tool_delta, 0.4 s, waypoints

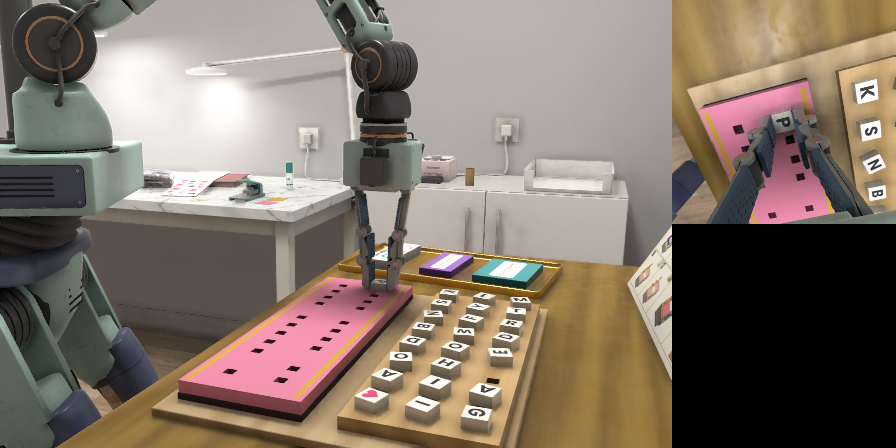R 63 251 909, 0 100 1, 93 1 -36, 22. Base. Camera 307, 0 20 98, 100 0 0

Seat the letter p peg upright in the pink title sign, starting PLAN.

R500500513500499500493
